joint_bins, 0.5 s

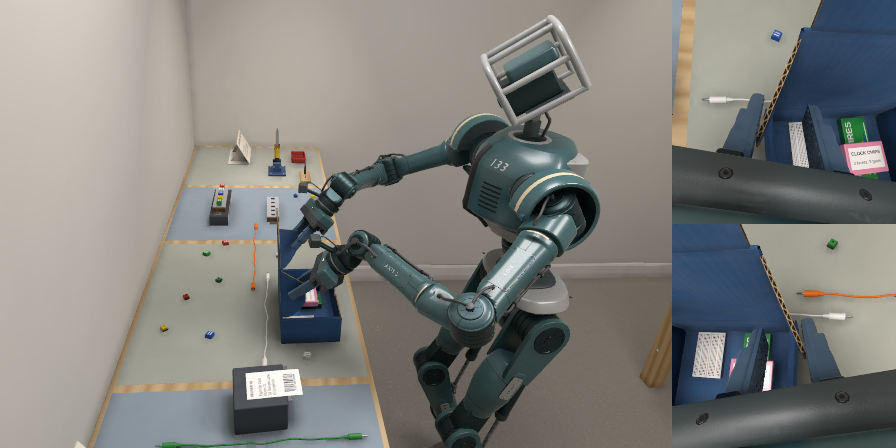R joints 53 35 -60 102 33 -71 -136, 582 -125 167, 65 14 -75, 23 -97 1, 32. L joints 56 35 -68 101 28 -63 -129, 590 101 164, 71 -19 -68, -26 -97 0, 37. Torso joints 447. Base. Camera 676 1174 906, -14 -88 -46, -99 13 6

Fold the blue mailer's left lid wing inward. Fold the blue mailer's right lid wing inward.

127 105 123 130 92 83 183 1 125 104 127 129 93 76 178 0 128 128 128 128
